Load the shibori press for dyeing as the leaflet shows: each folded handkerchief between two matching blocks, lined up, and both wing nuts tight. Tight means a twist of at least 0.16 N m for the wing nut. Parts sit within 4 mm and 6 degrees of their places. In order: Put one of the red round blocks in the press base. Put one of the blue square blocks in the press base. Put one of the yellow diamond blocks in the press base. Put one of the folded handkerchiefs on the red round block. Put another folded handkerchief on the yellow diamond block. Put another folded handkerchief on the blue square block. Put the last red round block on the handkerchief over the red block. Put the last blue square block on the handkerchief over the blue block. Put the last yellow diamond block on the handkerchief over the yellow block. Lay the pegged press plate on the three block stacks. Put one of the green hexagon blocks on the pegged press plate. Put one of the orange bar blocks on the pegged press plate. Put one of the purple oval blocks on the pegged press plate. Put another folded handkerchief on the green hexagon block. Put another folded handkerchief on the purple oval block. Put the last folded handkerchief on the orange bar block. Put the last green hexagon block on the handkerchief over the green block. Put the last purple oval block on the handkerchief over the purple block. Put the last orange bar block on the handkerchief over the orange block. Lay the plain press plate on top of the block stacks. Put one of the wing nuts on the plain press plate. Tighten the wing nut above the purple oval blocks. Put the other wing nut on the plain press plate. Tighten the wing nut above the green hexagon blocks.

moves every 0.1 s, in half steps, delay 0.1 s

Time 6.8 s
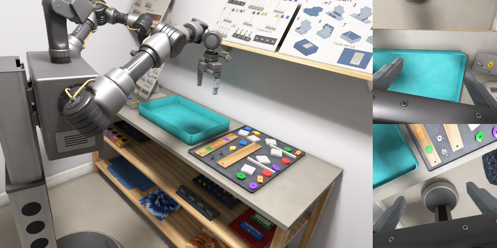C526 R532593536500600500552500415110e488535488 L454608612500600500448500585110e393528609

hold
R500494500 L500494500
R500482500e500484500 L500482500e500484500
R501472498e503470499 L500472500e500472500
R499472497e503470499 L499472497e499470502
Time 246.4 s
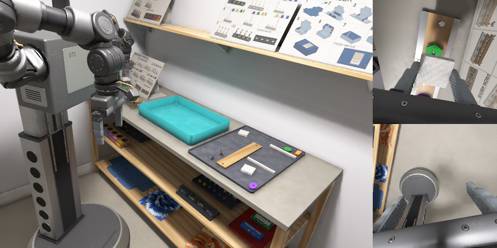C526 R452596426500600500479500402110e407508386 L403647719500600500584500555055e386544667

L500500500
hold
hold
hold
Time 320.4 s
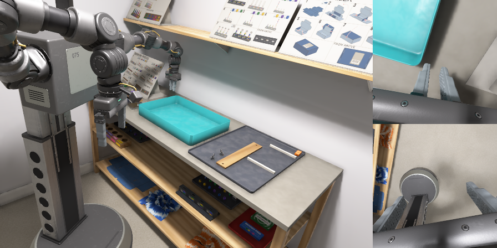C526 R454597424500600500477500403110e409508385 L491656705500600499422501562019e449564666

hold
hold
hold
hold
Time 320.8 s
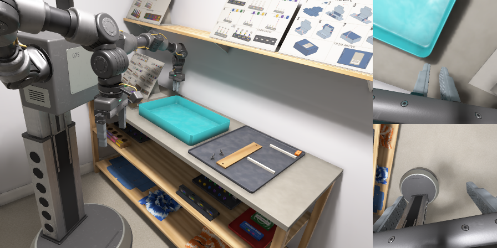C526 R455597424500600500477500403110e409508385 L496656706500600500418500557019e457565663

hold
hold
B502500497
B509500487
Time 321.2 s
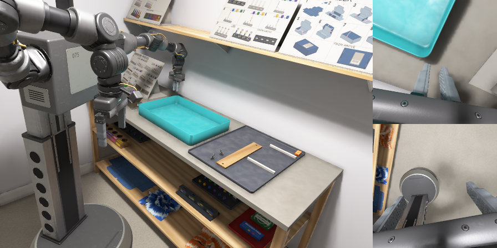C526 R455597424500600500477500403110e409508385 L496656706500600500418500557019e457565663

B520500472
L509500495 B530499457
R508506490 L512500492 B539498444
L511498489 B545497435
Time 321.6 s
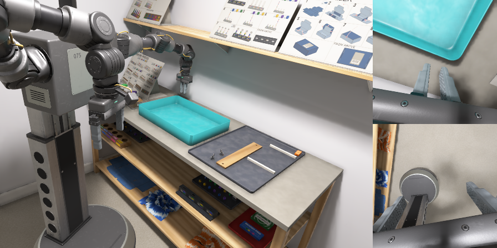C526 R453596417501600499470500405110e406508380 L515656695501600499422501563019e473565654

R500502494 B549497431
B552496427
L497498501 B552496426
B550497430
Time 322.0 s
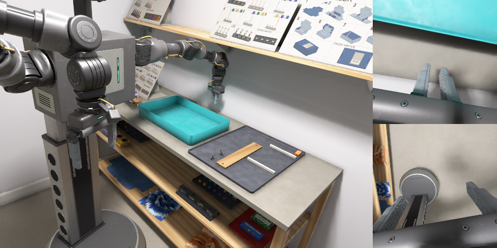C526 R449597393500600500451500413110e395508368 L567656653500600500437500578019e517565623

B546497438
B539498446
L495498502 B530498457
B521499472
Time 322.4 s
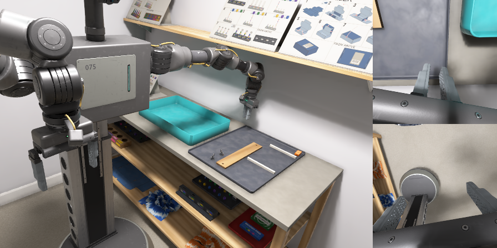C526 R441597373500600500435500424110e382508360 L608657604500600500453500588019e552565585

L495498507 B510499487
R500498506 L495500511 B506499498
R501498507 B510500504
B519500508
